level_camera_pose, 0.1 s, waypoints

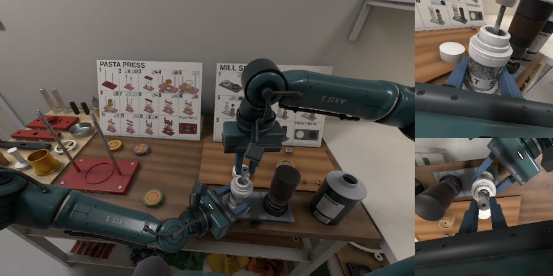R 88 329 283, 0 100 0, -100 0 -4, 21. L 90 439 284, 80 18 57, 58 0 -82, 51. Base. Camera 494, 0 64 77, 100 0 0
R522582321500600500400500496021 L522610321580518557558500418051 B500500500

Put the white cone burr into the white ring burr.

R522587321500600500400500496000 L523610321580518558559499419042 B500499500
